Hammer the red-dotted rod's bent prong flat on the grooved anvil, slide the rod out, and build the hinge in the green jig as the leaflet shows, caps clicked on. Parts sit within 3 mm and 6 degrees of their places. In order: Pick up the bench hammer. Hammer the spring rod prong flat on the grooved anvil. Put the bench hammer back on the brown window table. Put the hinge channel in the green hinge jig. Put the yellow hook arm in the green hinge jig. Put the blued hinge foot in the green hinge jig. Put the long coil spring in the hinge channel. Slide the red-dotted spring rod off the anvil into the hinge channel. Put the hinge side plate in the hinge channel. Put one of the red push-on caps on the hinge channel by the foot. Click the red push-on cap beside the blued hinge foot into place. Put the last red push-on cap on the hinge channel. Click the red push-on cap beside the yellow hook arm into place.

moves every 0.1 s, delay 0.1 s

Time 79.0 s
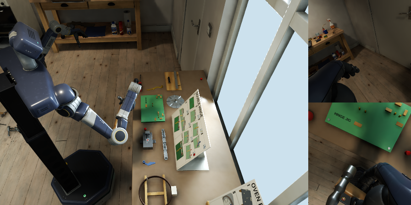C548 R445773494418553522555584499018t515532624i521565625m505564625r487564621l472560608e449746411 L362725613535593503477512403096t515512623i521394624m504394625r487393622l472396602e287736562

R514492498503512513500
R514492498504512513500e497502496
R514491497504512512500
R514491497505512511500
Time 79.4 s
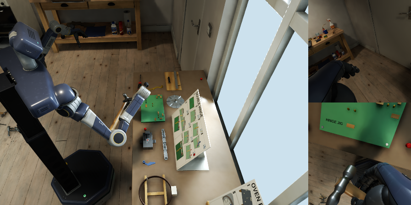C548 R451770495415535540536593495018t515532624i521565625m505564625r487564621l472560608e447747410 L362725613535593503477512403096t515512623i521394624m504394625r487393622l472396602e287736562

R513491498505513511500
R513491499506514511500
R514491498507514510500
R513490498507514509500
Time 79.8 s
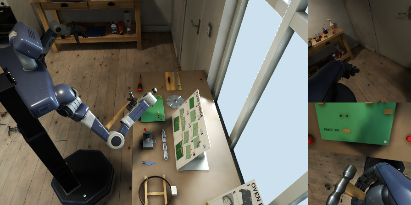C548 R458765495420517558518598497018t515532624i521565625m505565625r487564621l472560608e444750408 L362725613535593503477512403096t515512623i521394624m504394625r487393622l472396602e287736562

R513490498507514508500
R513491498507514508500
R512491499507513508500
R512491499507513508500
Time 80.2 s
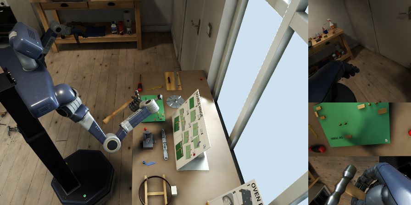C548 R465761495434500575505600505018t515532624i521565625m505565625r487564621l472560608e439755406 L362725613535593503477512403096t515512623i521394624m504394625r487393622l472396602e287736562

R509492499505510507500e493505497
R506494499504507505500e495502497
R503496499502504502500
hold
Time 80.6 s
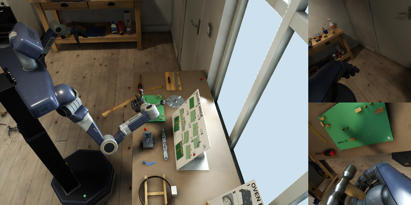C548 R470758496447487584496599513018t515532624i521565625m505565625r487564621l472560608e436757405 L362725613535593503477512403096t515512623i521394624m504394625r487393622l472396602e287736562

hold
hold
hold
hold
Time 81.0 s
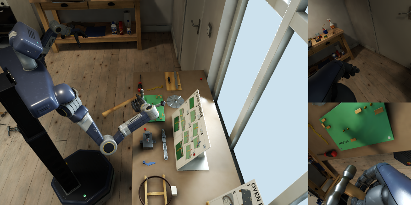C548 R470758496448487584496599513018t515532624i521565625m505565625r487564621l472560608e435757405 L362725613535593503477512403096t515512623i521394624m504394625r487393622l472396602e287736562

R497499499
hold
hold
R499498499
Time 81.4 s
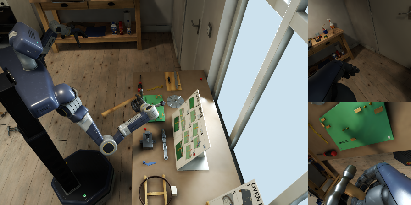C548 R470758496448487584496599513018t515532624i521565625m505565625r487564621l472560608e435758405 L362725613535593503477512403096t515512623i521394624m504394625r487393622l472396602e287736562

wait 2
B502502495
B505506487
B508510478
B511514470
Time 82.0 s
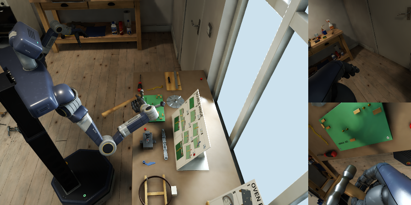C548 R470757494449487585496599513018t515532624i521565625m505565625r487564621l472560608e434757405 L365725613535593503475512404096t515512623i521394624m504394625r487393622l472396602e288736565

B515517462
B518521454
Rt501525490i499483494m500489495r501497499 B521524446
B523526439
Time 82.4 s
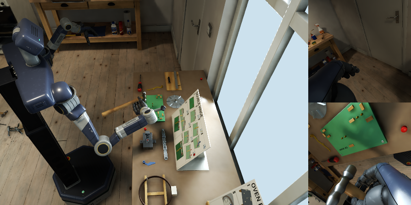C548 R474757489459487590497599513018t515532624i521565625m505565625r487564621l472560608e428757404 L383725620536593499464512407096t515512623i521394624m504394625r487393622l472396602e302736580

B526528434
B528530430
B530532426
B530533423
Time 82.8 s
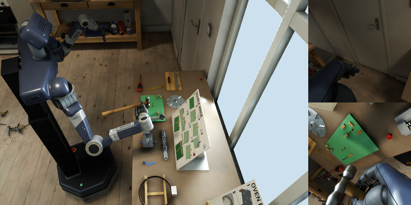C548 R479757479478487597500599514018t515532624i521565625m504564625r488564621l472560608e417757405 L416725625534593491447512416096t515512623i521394624m504394625r487393622l472396602e328736602

B531534421
B532535420
B532534420
B531533421
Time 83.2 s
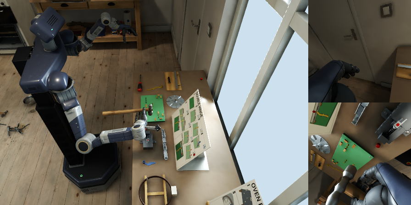C548 R483757465502487599503599513018t515532624i521565625m504564625r488564621l472560608e404757408 L456725622531593483428512432096t515512623i521394624m504394625r487393622l472396602e366736621

B530533423
B529532427
B528530431
B525528436
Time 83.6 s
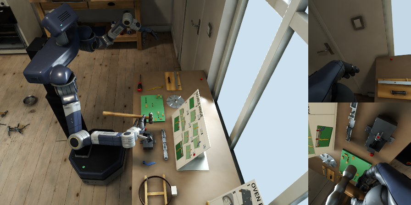C548 R483758451526487596506599512018t515532624i521565625m504564625r488564621l472560608e393757414 L494725610526594476414512451096t515512623i521394624m504394625r487393622l472396602e406736630

B522525442
B520522449
B517519456
B514516464
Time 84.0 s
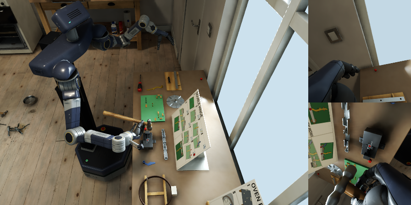C548 R481757441542487590508599511018t515532624i521565625m504564625r488564621l472560608e386758421 L521725595522594472406512467096t515512623i521394624m504394625r487393622l472396602e437736631

B510512472
B507509481
B504505490
hold
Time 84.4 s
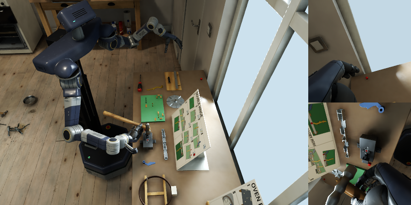C548 R479758436550487585509599510018t515532624i521565625m504564625r488564621l472560608e382758425 L533725586519594470404512476096t515512623i521394624m504394625r487393622l472396602e453736629

hold
hold
hold
hold
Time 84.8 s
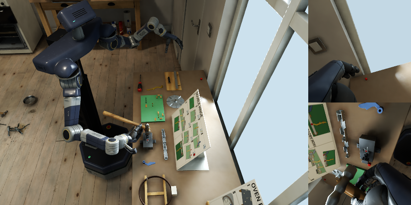C548 R479757435551487585509599510018t515532624i521565625m504564625r488564621l472560608e382758425 L533725585519593470404512476096t515512623i521394624m504394625r487393622l472396602e454736629

hold
hold
hold
R497498501501499498500
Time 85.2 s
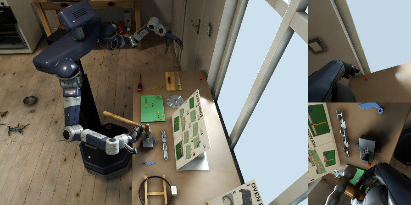C548 R479758436551487585509599510018t515532624i521565625m504564625r488564621l472560608e383757425 L533725585519593470404512476096t515512623i521394624m504394625r487393622l472396602e454736629

R497497501501498496500
R498498500501499497500
R499510501500500500500
R501567503494501504500
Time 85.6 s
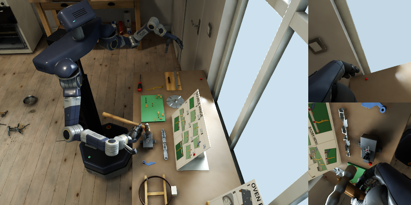C548 R478759436549484586512599511018t515532624i521565625m504564625r488564621l472560608e382758426 L533725585519593470404512476096t515512623i521394624m504394625r487393622l472396602e454736629

R502605505490501506500e500515520
R499519503498500501500e499502502
R496412496507500495500e500486481
R495413496507499496500t506528489i500486495m500491497
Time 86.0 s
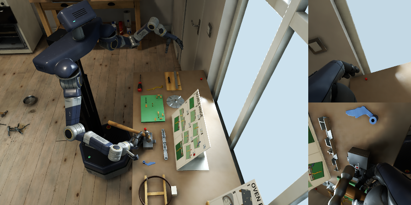C548 R479773436550489586510599507018t514531624i521564625m504564625r488565622l472561608e382762430 L533725585519594470404512476096t515512623i521394624m504394625r487393622l472396602e454736629

R496467501
R499495501t502528489i500484495r500498500
hold
hold
